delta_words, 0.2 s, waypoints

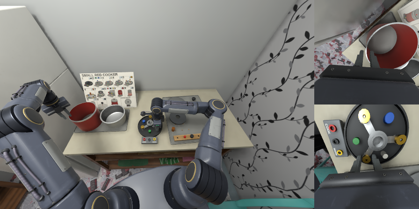R 0 653 388, 0 100 0, -5 0 100, 32. L -574 541 398, 0 100 -1, 67 0 74, 18. Base. Head -14 47. Camera 1507, 0 74 68, 100 0 0

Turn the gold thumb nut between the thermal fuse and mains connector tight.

R right 0 ccw 28 L right 0 B500500500
